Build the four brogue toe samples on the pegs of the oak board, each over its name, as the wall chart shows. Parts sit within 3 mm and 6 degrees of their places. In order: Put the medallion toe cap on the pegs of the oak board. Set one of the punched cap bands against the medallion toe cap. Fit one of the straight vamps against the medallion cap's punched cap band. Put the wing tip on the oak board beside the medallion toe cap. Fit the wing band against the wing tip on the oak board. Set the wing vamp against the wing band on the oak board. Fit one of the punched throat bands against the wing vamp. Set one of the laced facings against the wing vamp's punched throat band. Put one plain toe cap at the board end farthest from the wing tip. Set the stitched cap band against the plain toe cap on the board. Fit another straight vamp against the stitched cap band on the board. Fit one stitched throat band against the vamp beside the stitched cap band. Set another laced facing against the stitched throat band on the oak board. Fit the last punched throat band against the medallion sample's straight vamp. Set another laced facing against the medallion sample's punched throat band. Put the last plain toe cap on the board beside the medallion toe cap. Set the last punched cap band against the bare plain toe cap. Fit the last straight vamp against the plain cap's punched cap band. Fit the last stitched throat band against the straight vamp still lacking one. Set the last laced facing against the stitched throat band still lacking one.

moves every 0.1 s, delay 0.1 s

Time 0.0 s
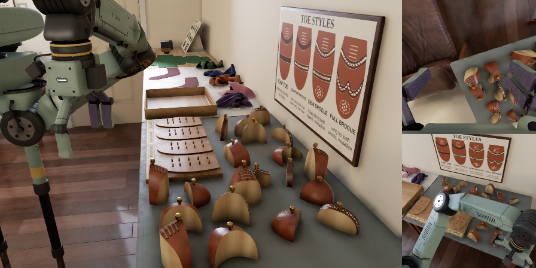C523 R446564388500600500517500598120e453538471

hold
R500497500
R500490500e500491500
R500484500e500483500
R499482500e501480501
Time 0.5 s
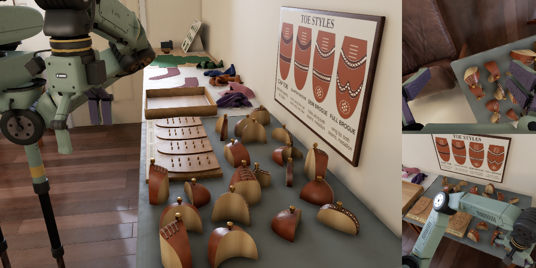C523 R446561388500600500517500598120e453537471

R500488500e501487500
hold
hold
hold
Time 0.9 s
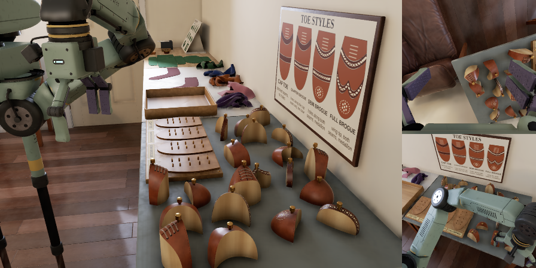C523 R446557388500600500517500599120e453531471

hold
hold
B501499502
B506494511
R500500500 B515487524
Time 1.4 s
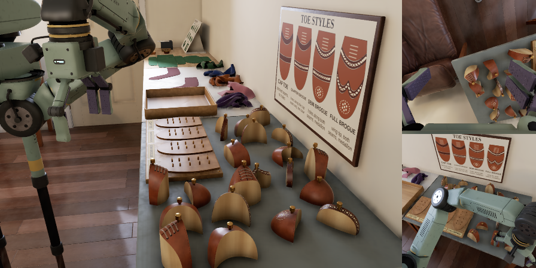C523 R447557388500600500517500599120e454531471

B524479539
B531472551
B537467561
B541465566
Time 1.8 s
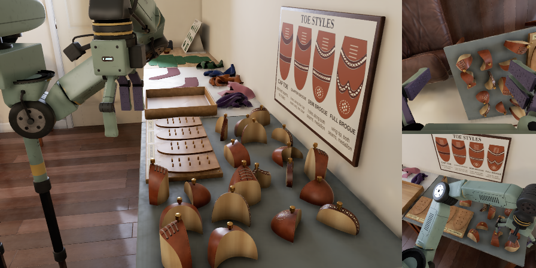C523 R466557394500600500505500600120e461531475

B543464569
B542464569
B540466566
B536470558
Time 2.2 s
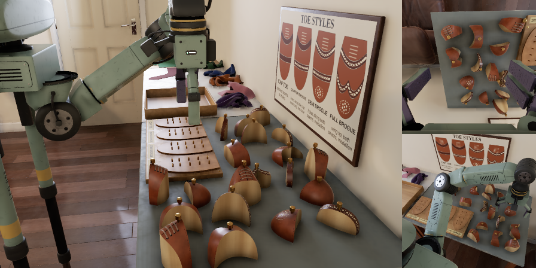C523 R496557407500600500485500599120e475531486

B529475548
B520482534
B512489521
hold
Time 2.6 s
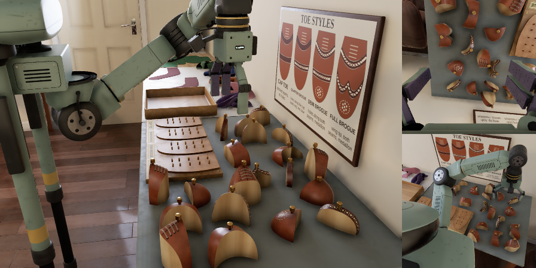C523 R514557419500600500472500596120e483531496

hold
hold
hold
hold
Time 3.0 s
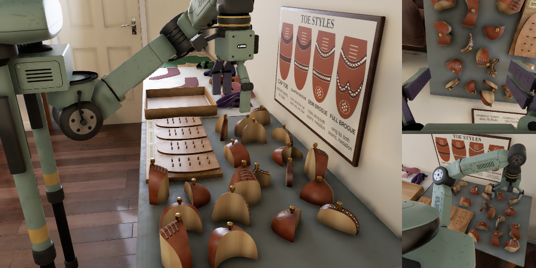C523 R514557419500600500472500596120e484531496

hold
hold
R508510498500505500460
R518521495500511500460
R530535492500517500460
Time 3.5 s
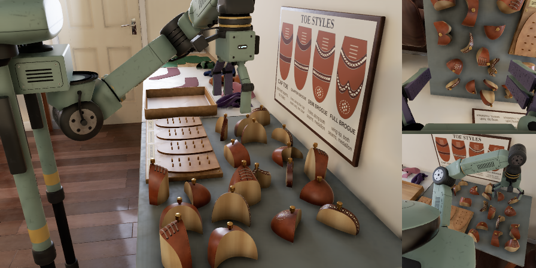C523 R515558419500600500474500597119e484532496

R536542490500521500460
R539546490500524500460
R539546490500524499460
R539547489500524499460
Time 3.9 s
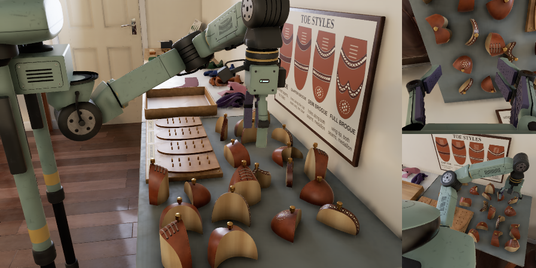C523 R529575415499600500503500600087e493544492

R538546489500523499460
R532546491500519499460
R525545494500515499466
R515536497500509499500
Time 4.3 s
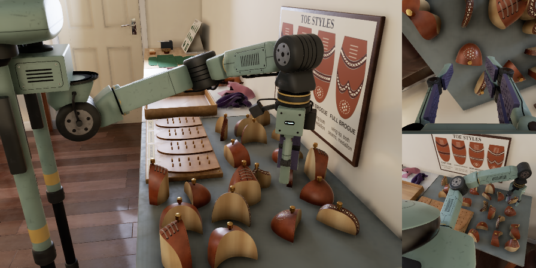C523 R543592411499600500532500595055e499556485

R507526498
R502513499499501499500
hold
R500499501
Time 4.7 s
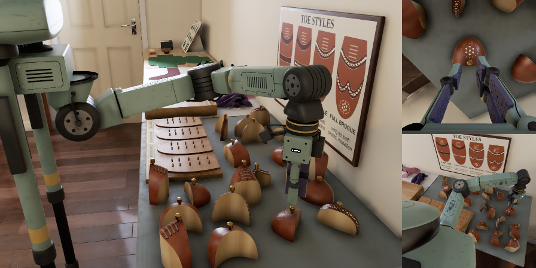C523 R548606410499600500542500591026e501562484

hold
hold
hold
R500506500
R499513500
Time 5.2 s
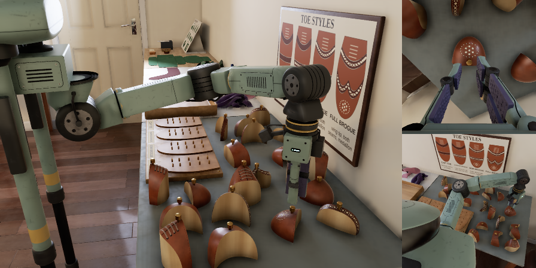C523 R548606410500600500542500591026e501562485

R499516500
R500516500
R500512500
R500507500
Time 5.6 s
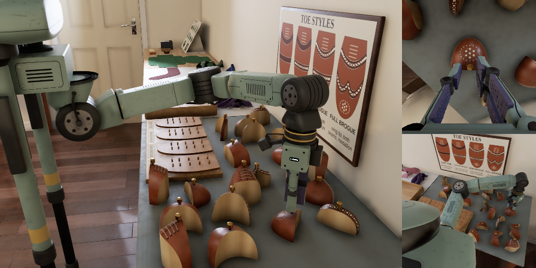C523 R548612410500600500543500591026e501565486

R500503500
hold
hold
hold
R500500500500500500474
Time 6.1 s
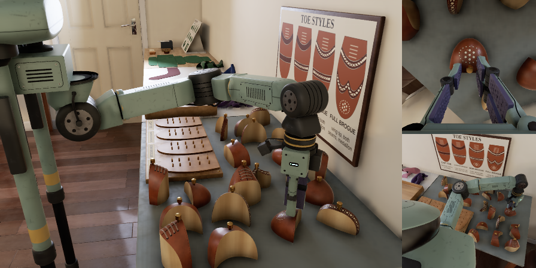C523 R548614410500600500542500591026e501566486

hold
hold
hold
hold
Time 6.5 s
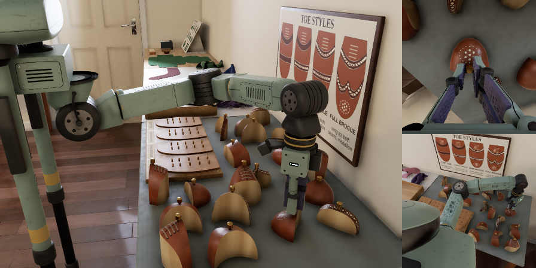C523 R548614410500600500542500591010e501566486

hold
hold
hold
R500492500
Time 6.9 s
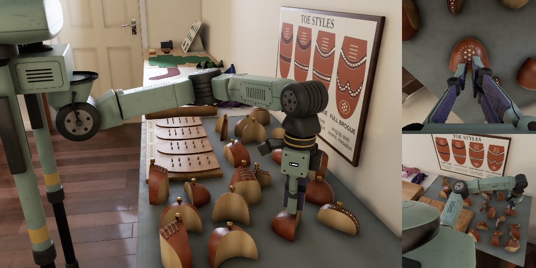C523 R548614410500600500542500591009e501566486

R500479500
R500461500
R500445500
R498439501
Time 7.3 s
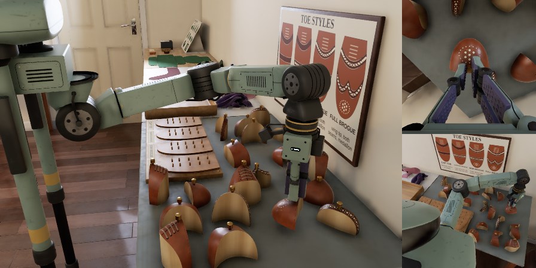C523 R548603410500600500542500591009e501562485

R496441504
R489450515501498500500
R478465530501495500500
R469477542500492500500
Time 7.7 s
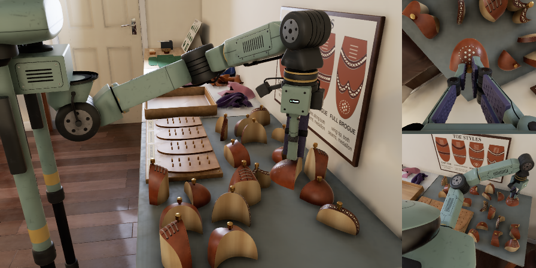C523 R545580414500600500541500591009e498550483

R464485549500491501500
R462491550500491501500e466485554
R460496552500491501500e460485554
R460499552500491501500e460495551
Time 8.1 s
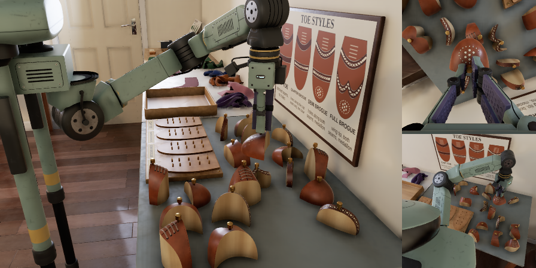C523 R532574432501600500530500595009e487544504

R461502553500491502500e460505549
R461506552500491502500e458508546
R461509551500492501500e450504543
R461511552501491501500e441500541
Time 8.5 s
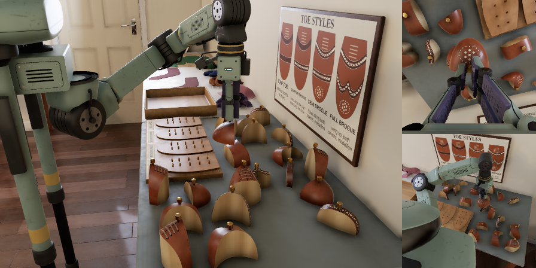C523 R513575456501600500516500599009e469545525

R461511552501491501500e440505536
R461512552500491501500e433504532
R461515551500491501500e429505527
R461516551500491501500e425503519
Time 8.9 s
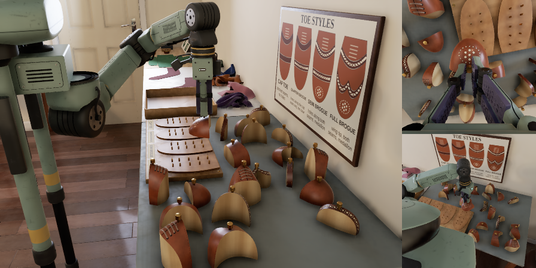C523 R497580477501600500504500600009e444546541

R461517551500492501500e424507513
R462518551500492501500e423505505
R462518550500491501500e426509499
R467523543500492501500e439517498
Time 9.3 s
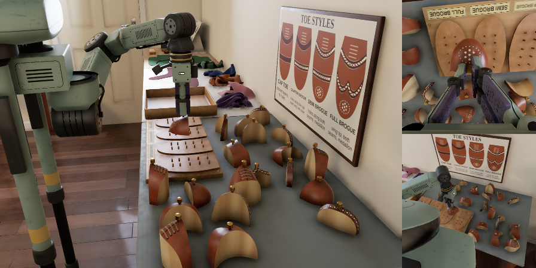C523 R481587498500600500492500600009e412549547

R475530532501495500500e456522498
R486532519501497500500e471509495
R494529508e482500495
R499519502e494500498
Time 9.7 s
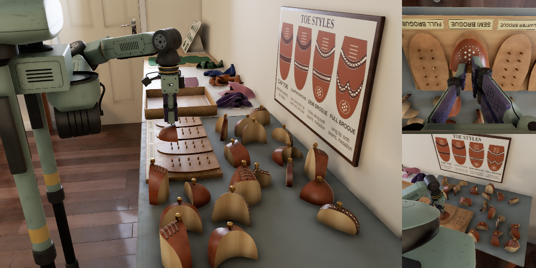C523 R471599510500600500484500599009e391555545

R500510500e498502500
hold
hold
hold
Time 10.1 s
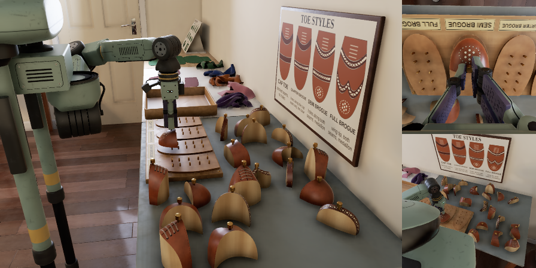C523 R471603510500600500484500599009e389555545

R500501500
R500502501
R500504501
R500505500
R500506499
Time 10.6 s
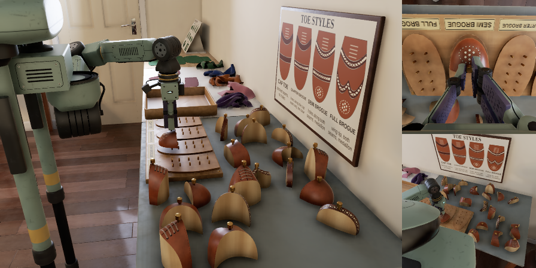C523 R471604511500600500484500599009e389556545

R500506500
R500506500
R500506500
R500504500
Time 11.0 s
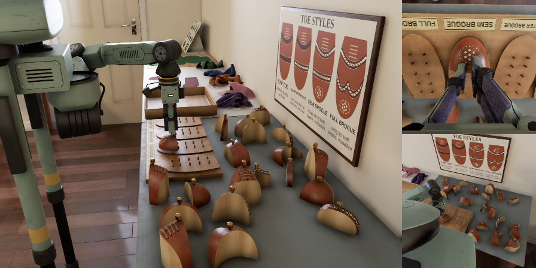C523 R471607511500600500484500599009e389557545

R500502500
hold
hold
R500500500500500500517
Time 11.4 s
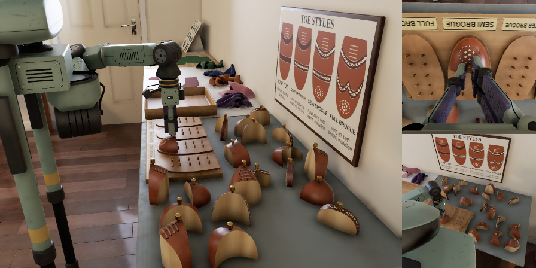C523 R471608511500600500484500599009e389558545

hold
hold
hold
R500499500
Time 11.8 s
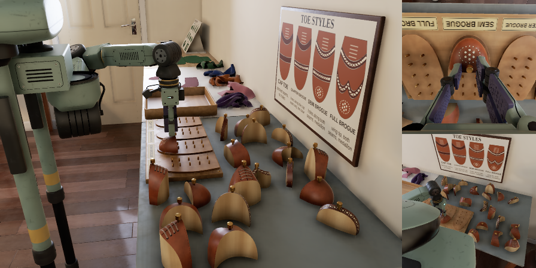C523 R471608511500600500484500599026e389558545

R501490499500499500500
R503478497500496500500
R511475490500487500500
R520480481500477500500e525465495
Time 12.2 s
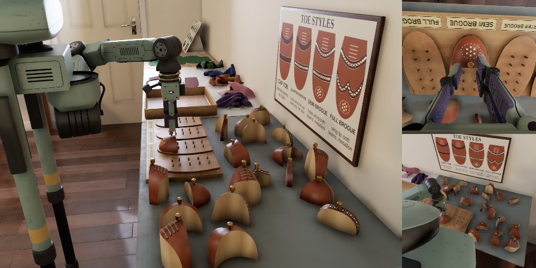C523 R472602510500600500480500598026e389556545

R529487473500467500500e539468497
R533493468500461500500e550482501
R535496466499459500500e555493503
R536496465499458499500e558497500
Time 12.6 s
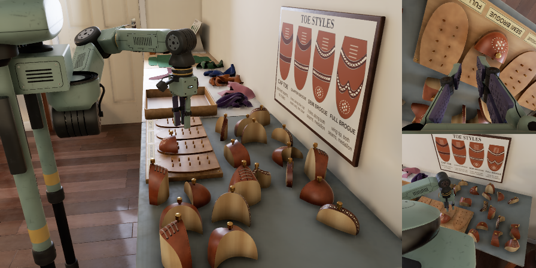C523 R483598500500600501442499582026e405544544

R535496466500458499500e556500498
R535496466500458499500e557504495
R536496466500457499500e557506492
R535497467500458499500e552500486
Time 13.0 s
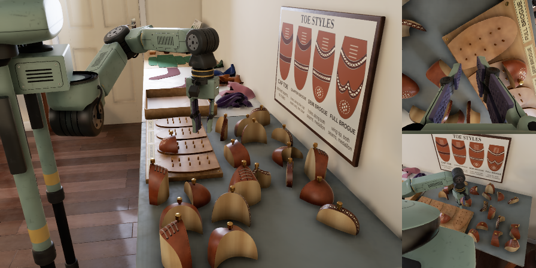C523 R500596483499600500403499526026e430543543

R535496466500458499500e550500483
R535496466500458499500e547500480
R536496466499457499500e546500476
R536496466500457499500e543498474
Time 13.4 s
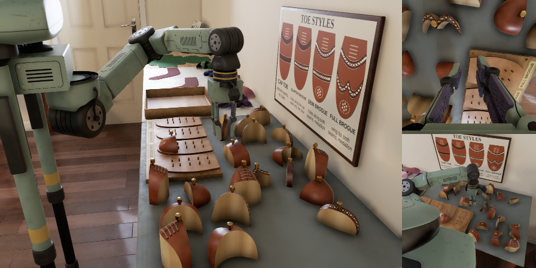C523 R513594471499600500404499473026e452543536

R536496465500457499500e541500472
R536496466500458499500e536496469
R536497467500458499500e536502469
R536498466500457499500e534501467
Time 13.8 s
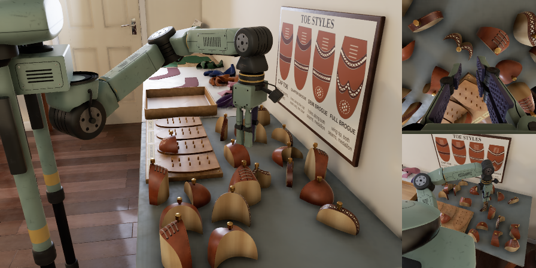C523 R530592455499600500443500418026e470543524

R536502466500457499500e530497464
R536503466500457499500e529504464
R536504466500458498500e529509463
R537506466500457499500
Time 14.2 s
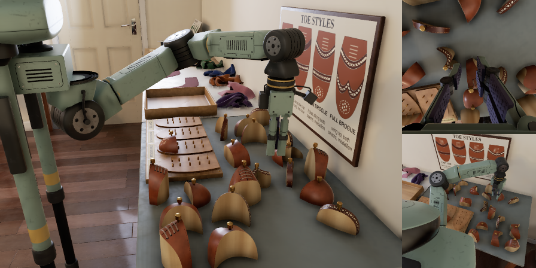C523 R543593442499600500493500400026e484543508

R537506467500457499500
R535505468500458499500
R536505466500457498500
R536506467500459498500
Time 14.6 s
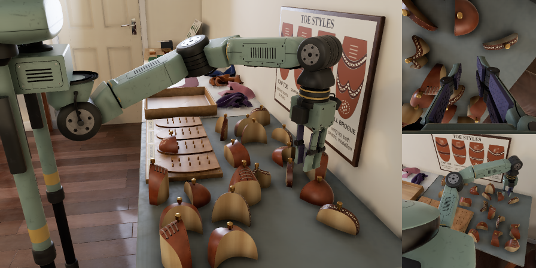C523 R560595426499600500559501419026e494545489

R534509469500461499500
R530513474500465499500
R521517483500476499500
R512520491500487498500
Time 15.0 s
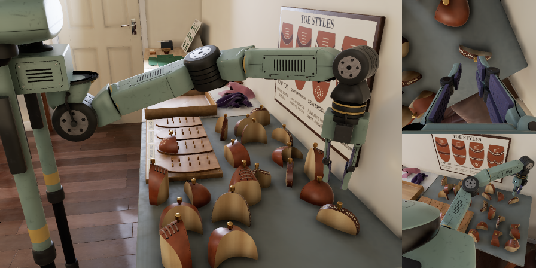C523 R573599413499600500592501460026e500549467

R506515498
R502506501500499499500
hold
hold
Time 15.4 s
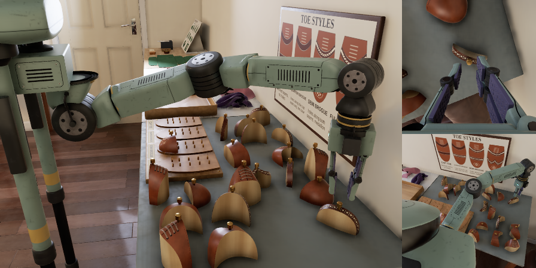C523 R575604412500600500594500467026e501552463

R500507500
R500513500
R500517501
R500515501
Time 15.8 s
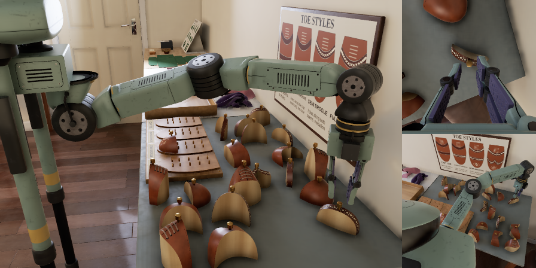C523 R575608412500600500594500467026e502553464

R500512500
R500508500
R500504500
hold
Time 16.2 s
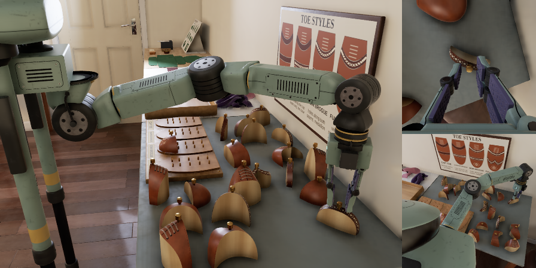C523 R575612412500600500594500467026e502556466

hold
R500500500500500500474
hold
hold
hold
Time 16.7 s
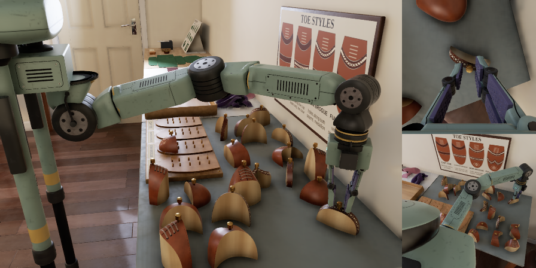C523 R575613412500600500594500467018e502556466

hold
hold
hold
hold
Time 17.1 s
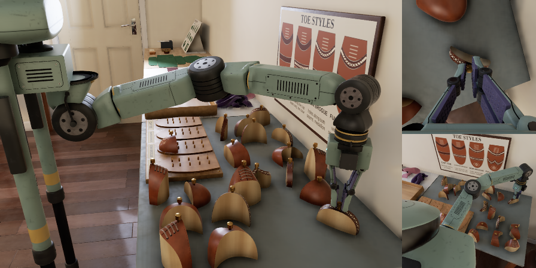C523 R575613412500600500594500467009e502556466

R500498500
R500486500
R500470500
R500453500
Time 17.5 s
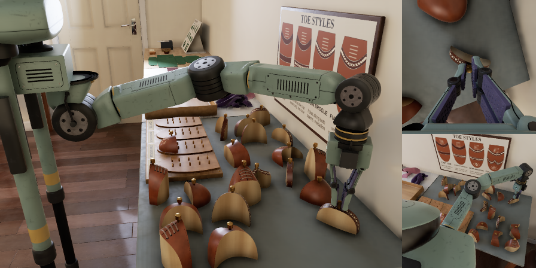C523 R575611412500600500594500467009e502555465

R499442500
R498438502
R494445505500501500500
R484462516500504500500
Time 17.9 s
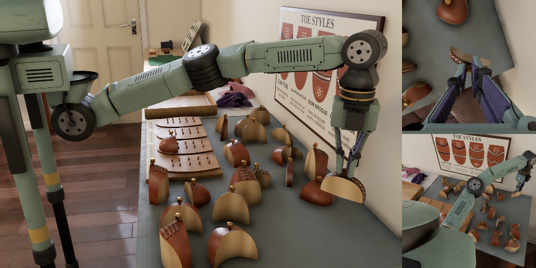C523 R575588412500600500594500467009e499546459

R472480529500506500500
R463493540500508501500
R457499545500509502500e479491574
R455501547500510502500e478500571
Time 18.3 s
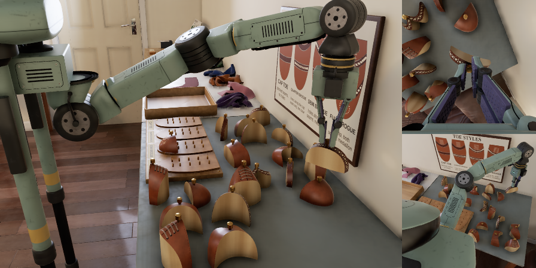C523 R564577423501600500591499459009e494537476

R454501548500510501500e474502566
R454500548500510501500
R453501548500510501500
R453501548500510502500
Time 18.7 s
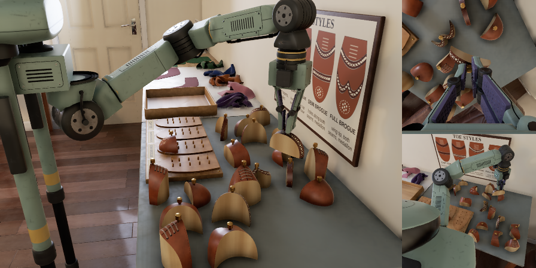C523 R546577442501600500585499447009e483536504

R454501547500509502500
R455501547500509502500
R455501546500510501500e456512541
R455501546500510501500
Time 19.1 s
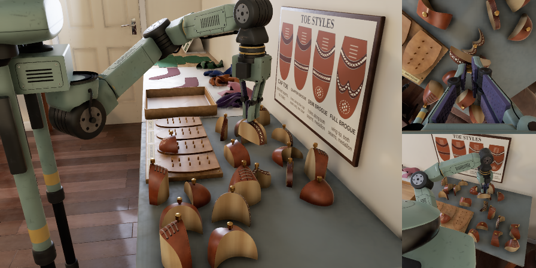C523 R529577459501600500578499437009e465537524

R454501548500510501500e447510534
R454501548500510501500
R454502547500509501500
R454503547501509501500e441515522
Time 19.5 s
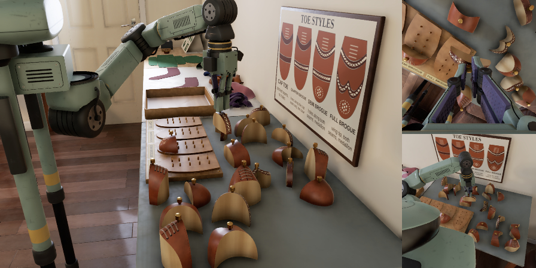C523 R510577478501600500568499427009e443542539

R454503546501510501500e433504513
R454503546500510501500e427496504
R456505545500509501500e429502501
R465514536500507501500e443504497
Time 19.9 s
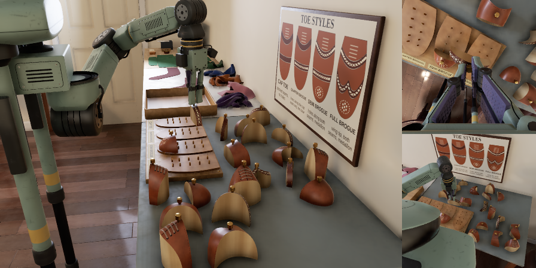C523 R488578500501600500556499417009e415545545

R475526526500506501500e457510498
R486540514
R494550506
R499543501
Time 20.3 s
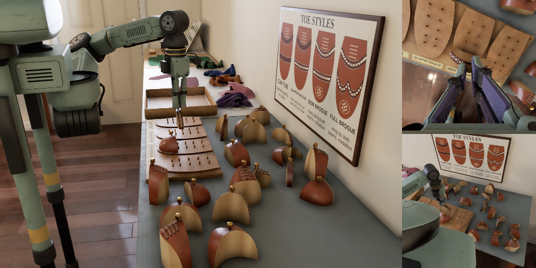C523 R477588512500600500549500413009e397550545

R500530499
R500513499
R500504500
hold
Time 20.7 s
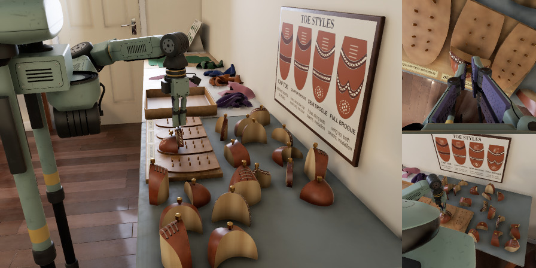C523 R477602512500600500548500412009e395556547

hold
hold
R499502500
R497504500
R497505500
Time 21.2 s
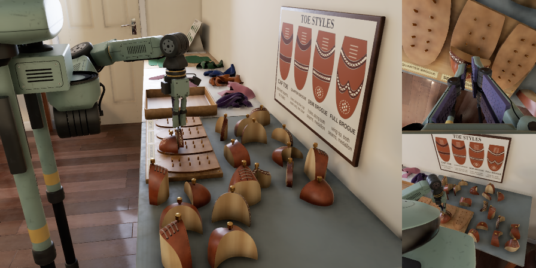C523 R477602512500600500549500413009e395557547

R499505500
R500505500
R500505500
R500506500
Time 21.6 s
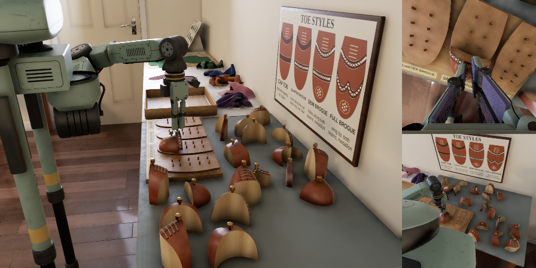C523 R476604512500600500549500413009e394558547

R500506500
R500505500
hold
R500500500
